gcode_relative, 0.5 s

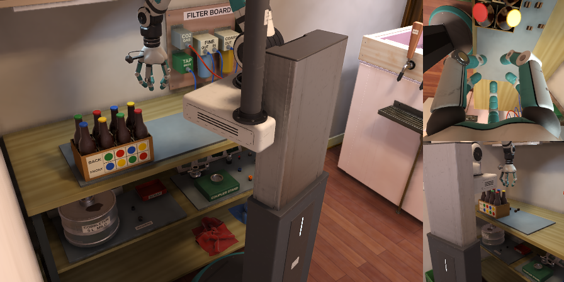R 506 34 298, 1 0 -100, 49 -87 0, 52, tips 0 -34 147, 32 -11 147, 20 27 147, -20 28 147, -33 -11 147. Base. Camera -579 899 888, 57 -63 -52, -74 -68 1

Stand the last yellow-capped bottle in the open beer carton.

G91 G1 X-1.1 Y-2.3 Z0.5 A0.0 B0.0 C0.0 S52.1
